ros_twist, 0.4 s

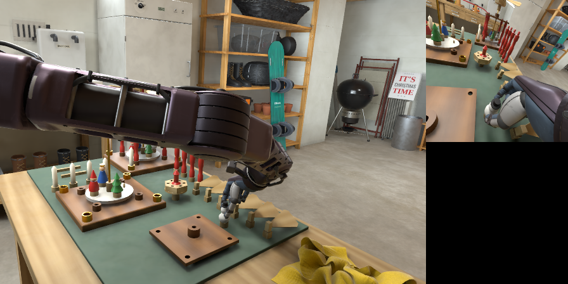R 480 -386 56, -17 30 -94, 87 49 0, 19, tips 12 17 105, 13 62 106, 5 36 62, -8 34 55, -18 33 50. Base. Camera -209 -584 422, 91 32 -26, 34 -94 6

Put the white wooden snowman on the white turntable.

twist: {linear: {x: 0.002, y: -0.001, z: 0.000}, angular: {x: 0.00, y: 0.00, z: 0.00}}
gripper: {position: 0.000}
thumb: {thumb_x: 0.000, thumb_y: 0.024, thumb_z: 0.000}
index: {index_x: 0.000, index_y: -0.029, index_z: 0.000}
middle: {middle_x: 0.000, middle_y: 0.000, middle_z: 0.000}
ring: {ring_x: 0.000, ring_y: 0.000, ring_z: 0.000}
little: {little_x: 0.000, little_y: 0.000, little_z: 0.000}
cmd_vel: {linear: {x: 0.000, y: 0.000}, angular: {z: 0.000}}
